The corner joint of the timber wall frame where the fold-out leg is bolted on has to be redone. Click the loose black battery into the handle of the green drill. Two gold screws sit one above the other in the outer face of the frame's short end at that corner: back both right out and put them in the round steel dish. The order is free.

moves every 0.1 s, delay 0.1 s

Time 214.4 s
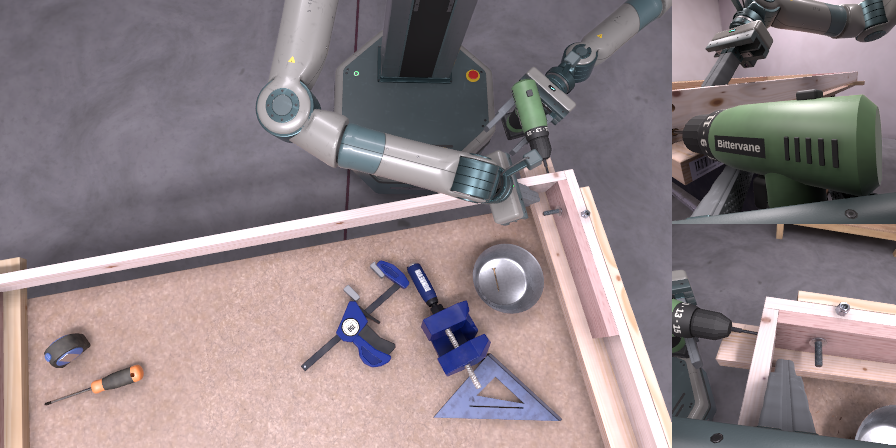C574 R597751334566574512518500402000e475702360 L586759370429505430429491570066e696742473

L504500500501499498460
L501500497501500499490
R499499506 L499499497502501499490
L498498497502502500490
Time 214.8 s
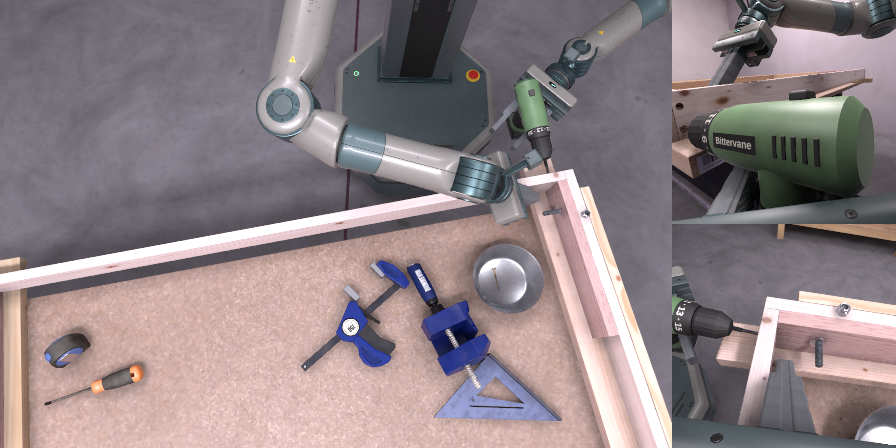C574 R597751334566574512518500402000e475703360 L587760371432506427427492568048e698740472

R499499507 L499498497502501499490
R498499508 L502498495502499499500
R498499509 L504498493501496499500
R497499511 L507498491501494499500
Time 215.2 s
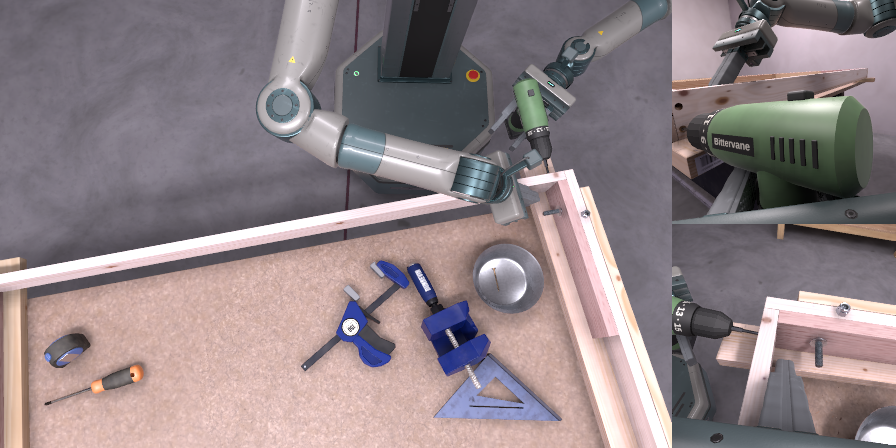C574 R597751334566574512518500402000e475702360 L587760371433506426426492566047e699740470

R497499513 L508498489501493500500
R497499514 L508497488502494500500
R496499516 L507497486502495500500
R496499518 L506497485502496501500
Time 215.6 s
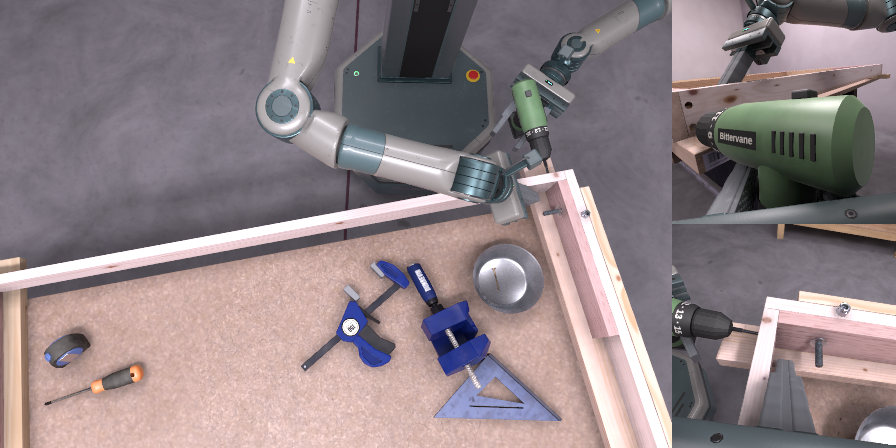C574 R597751334566574512518500402000e475702360 L588760370439507421421494560048e699741470

R496499519 L505497484502498501500
L503495485501499502490
L503495486502501502490
R497499517 L501495489502503503490
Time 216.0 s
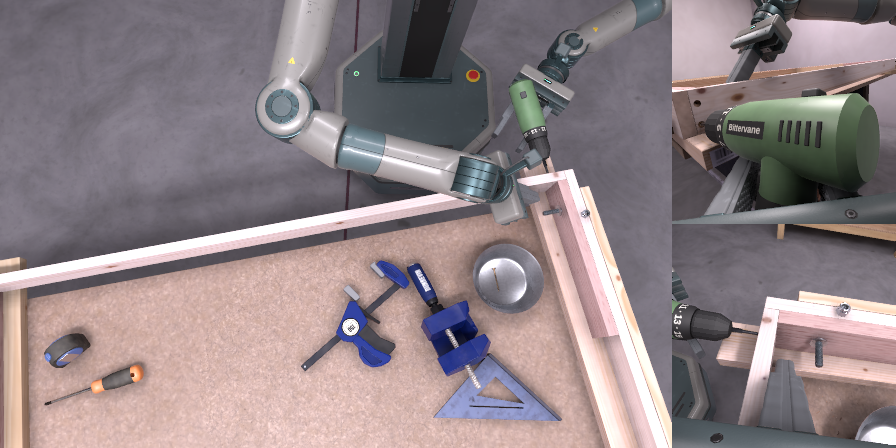C574 R597751334566574512518500402000e474702360 L589760369444509418417496556050e698741469

R497499514 L499495494502505503500
R498499512 L496496497501506504500
R498499509 L494497501501508503510
R498499508 L494497502501509502506
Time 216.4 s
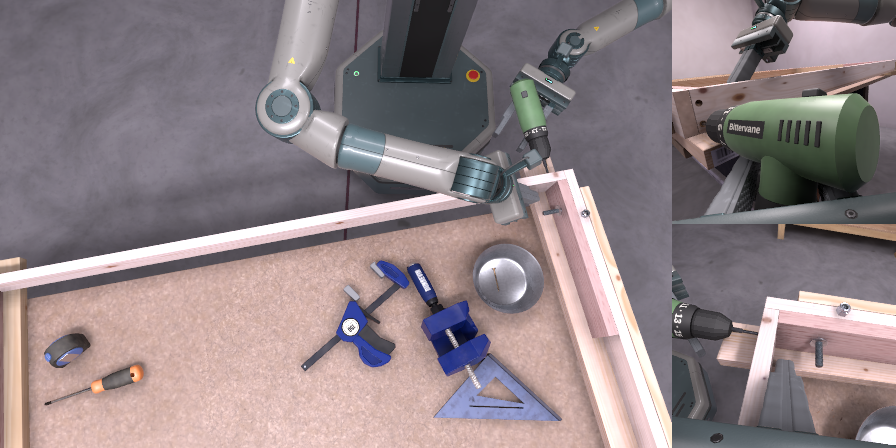C574 R597751334566574512518500402000e474702360 L590760370443508418418494557050e699741470

R499499506 L495497504501510501500
L498499505501508501500
R499499505 L499500504502506500500
hold
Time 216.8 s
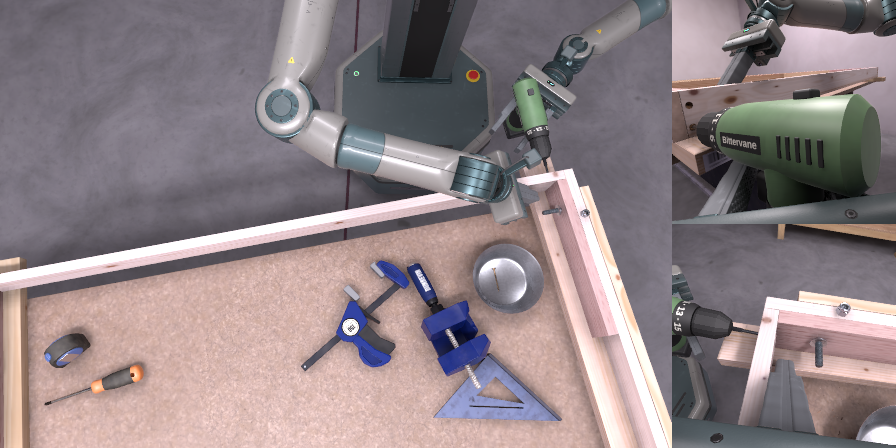C574 R597751334566574512518500402000e474703360 L588760370437506423423492563057e699740471

L500499502
hold
L500499501501501499500
hold
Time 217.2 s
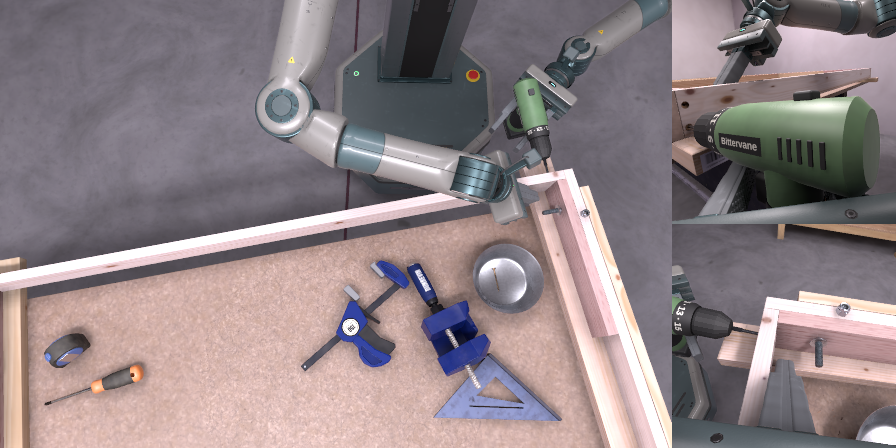C574 R597751334566574512518500402000e474703360 L588760371434506425425492566057e699740471

hold
L500499501501502499500
R499499506 L499499500501503499500
L498499499501504499500
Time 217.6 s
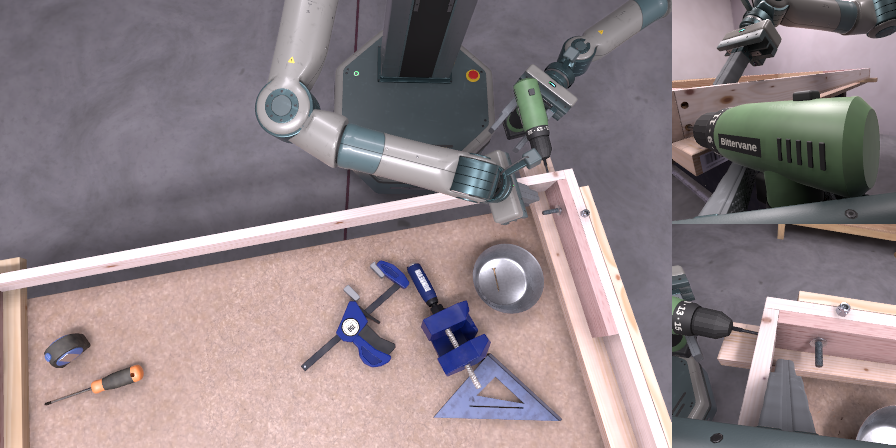C574 R597751334566574512518500402000e474703360 L588760371433506426425492566057e699740471

R499499507 L497499498501504500460
L497499497501504500460
L498498497501504499460
R499499508 L499499495502503499490
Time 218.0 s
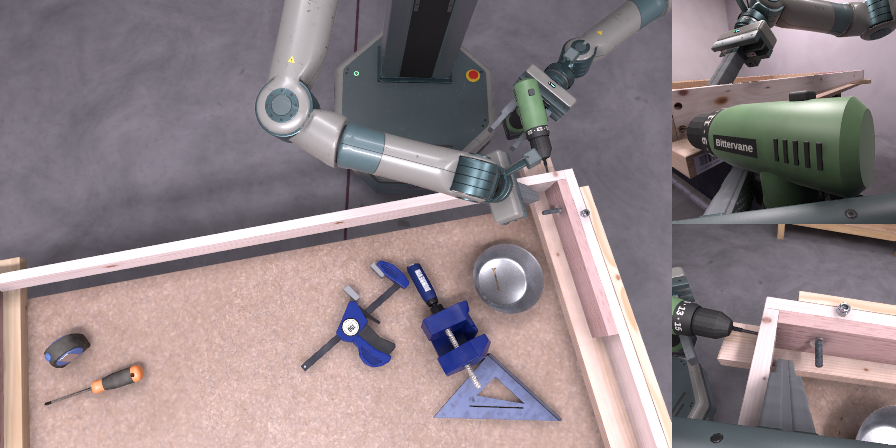C574 R597751334566574512518500402000e474703360 L587760371431505427427492568051e698741473

L498498496502503499490
L497498496502503500490
hold
R499499509 L499497496501502500500
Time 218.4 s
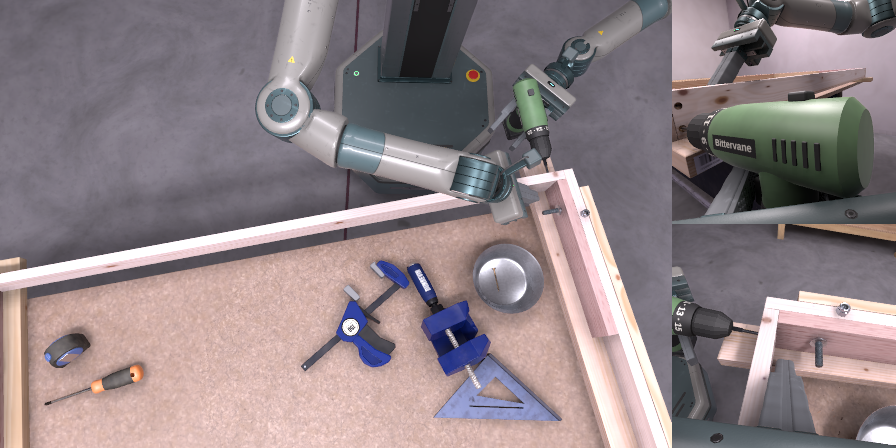C574 R597751334566574512518500402000e474703360 L586760371432506427427492567050e699740471

R498499510 L501497494501500499500
R498499511 L503497491501497499500
R498499513 L505497489501496499500
R497499514 L506497487501496500500
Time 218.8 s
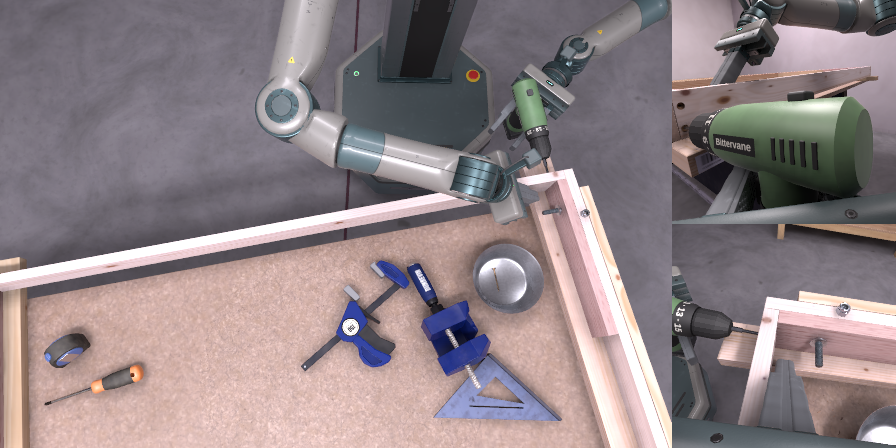C574 R597751334566574512518500402000e474703360 L587760371435507424424493565048e700740469

R497499516 L506497486502496500500
R497499517 L506496485502497501500
R497499518 L505496484502497502500
R497499519 L505495483502498502500
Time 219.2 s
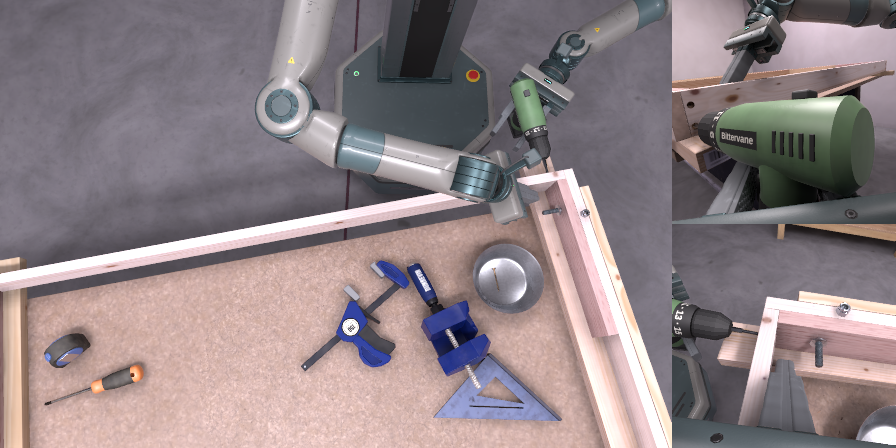C574 R597751334566574512518500402000e474703360 L588760370441508420420495559049e699740469

R497499520 L504495483502499503500
L503495483502500502490
R496499521 L503495482501500503490
L504495482501500503490
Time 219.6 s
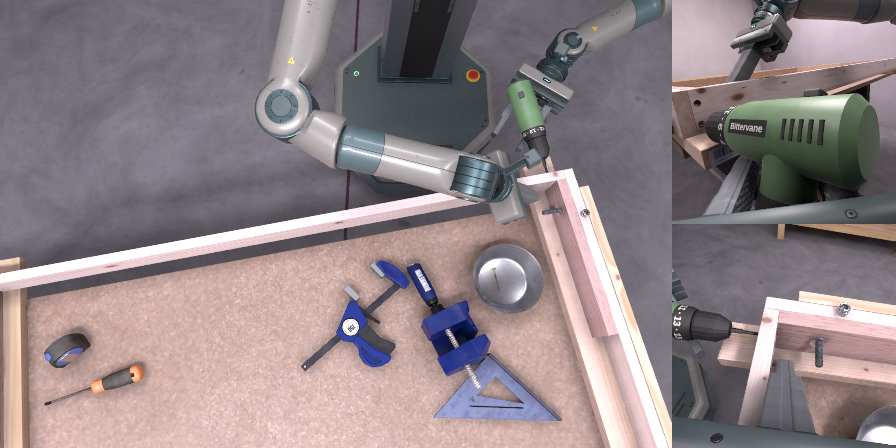C574 R597751334566574512518500402000e474703360 L589760370444509417417496555052e698741469

L504494481
R496499522 L504494481
hold
R499498502500500500500 L498499501500501499500
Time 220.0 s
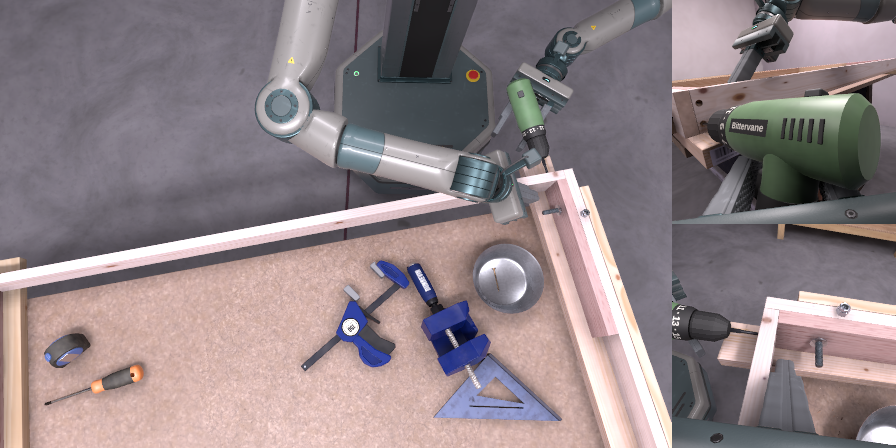C574 R597751334566574512518500402000e474703360 L589760370445508417416496554053e698742470

L498500501500501499500
hold
L498498499500501500490
R498499501 L500498499501501499490
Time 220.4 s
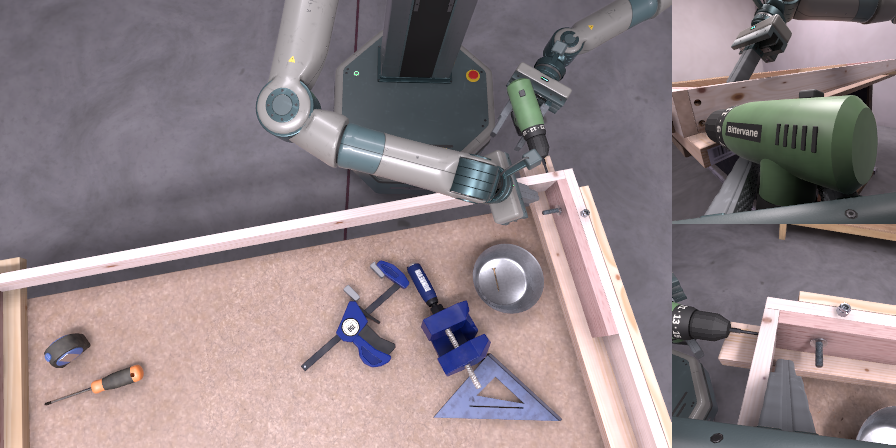C574 R597751334566574513519500402000e475703360 L589760370445508417416496554050e697742471

L500498499501501499490
R499499502 L501498499501501499510
R498498503 L500498499501504500507
R498498504499501500500 L498497501502507501500
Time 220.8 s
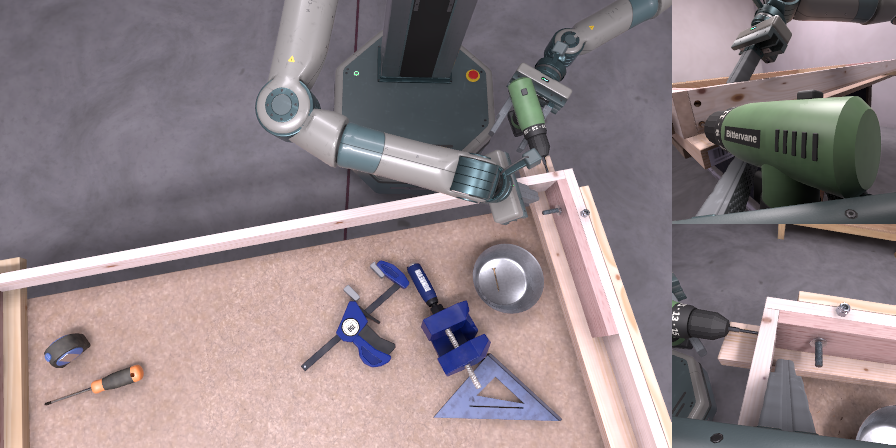C574 R597751334566574512519500402000e475703360 L589760370445507417417496555059e697742470

R498498505 L498497502502511502500
R498497506 L497496501503512503500
R498497506500501499500 L498497500502510502500
hold
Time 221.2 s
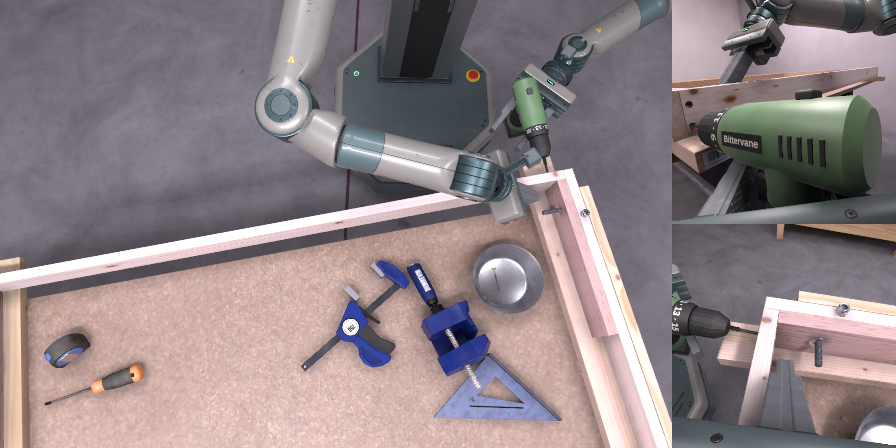C574 R597751334566574512518499402000e474702360 L588760371437506423423493563058e699740470

hold
L501499497502502499500
R498498506
hold
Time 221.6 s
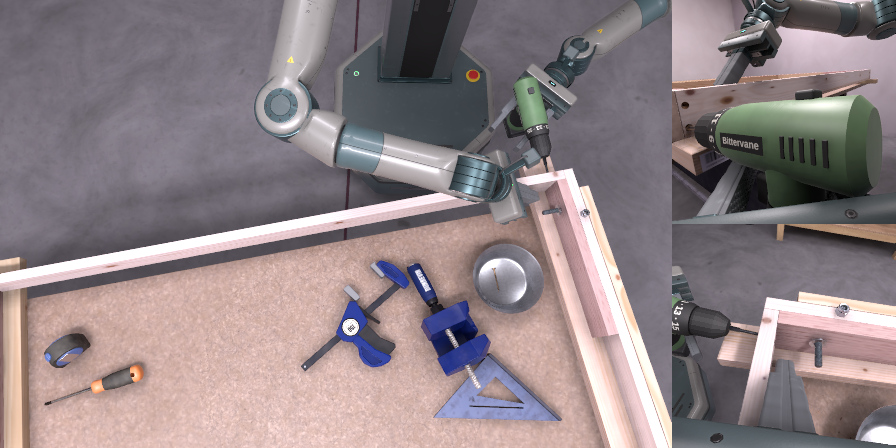C574 R597751334566574512518499402000e474703360 L588760371434505425425492566059e699740472

hold
hold
R498498507 L499499496502504500500
L497499496502507500500
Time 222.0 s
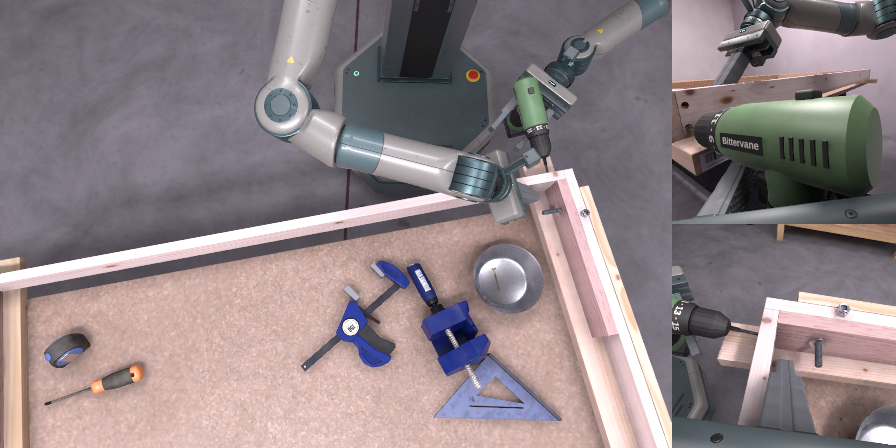C574 R597751334566574512518499402000e474703360 L588760371434506425425492566059e699740471

R497498508 L494498496501510500500
R497498509 L495498495502510500460e496505497
R497498510 L496499495502508499460e499503493
L500498493502505499460e508496482
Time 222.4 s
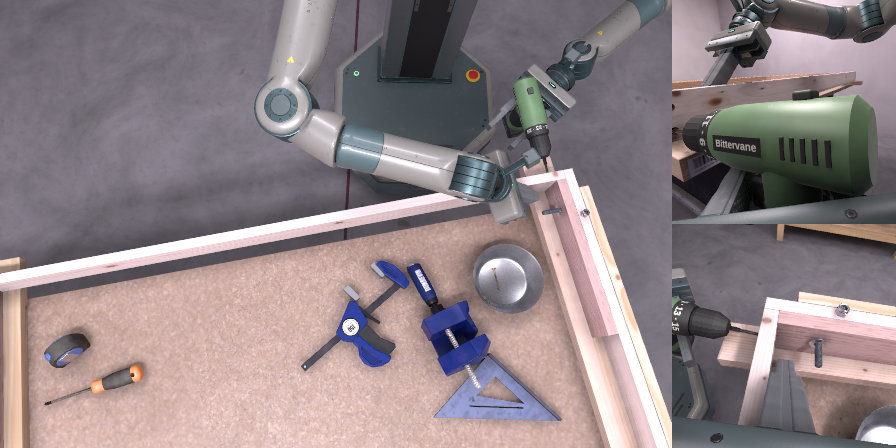C574 R597751334566574512518499402000e474703360 L585759372428505431431491571054e696742475

R497498511 L500499492501504499490e518489470
L500498492502503499490e523485463
L501498492502502499490e524484461
L503498492502501499500e522484465
